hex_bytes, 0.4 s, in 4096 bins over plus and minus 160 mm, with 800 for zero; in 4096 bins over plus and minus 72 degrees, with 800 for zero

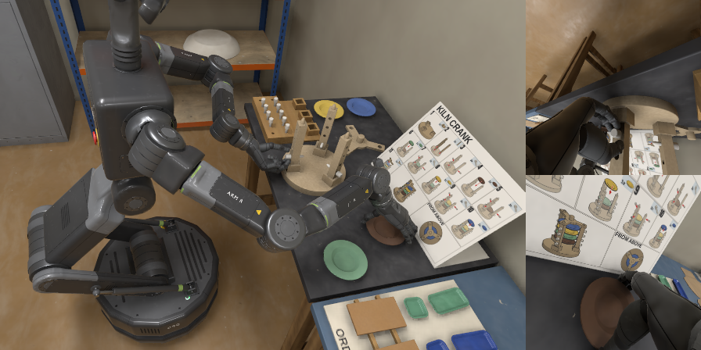R 468 859 624, 0 100 0, 96 0 -28, 96, tips 15 -19 118, 21 116 117, 4 116 118, -13 115 117, -28 111 97. L 161 789 833, 98 -1 19, -10 -87 49, 19, tips 15 -29 124, 24 -62 124, 7 -65 125, -10 -42 61, -21 -40 55. Base. Camera 1669, 8 73 68, 99 -11 0

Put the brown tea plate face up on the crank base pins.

80080080080080080000080182080C8037EF8128008008008007E58168007F480C80783071680780F7F6C0A8007F47FD7F57D77FA80080080080080181C7FD7FF814800800800
